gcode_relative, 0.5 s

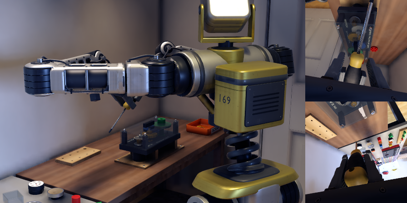R 407 89 235, -14 71 -69, -98 -20 0, 33. L 400 121 215, 12 -63 -77, 98 19 0, 46. Base. Camera -969 861 600, 83 -51 -24, -52 -85 0

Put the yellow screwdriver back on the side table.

T1 G91 G1 X0.0 Y0.0 Z0.0 A0.0 B0.0 C0.0 S22.8
T2 G91 G1 X-0.2 Y-2.0 Z-3.5 A0.0 B0.0 C0.0 S6.3
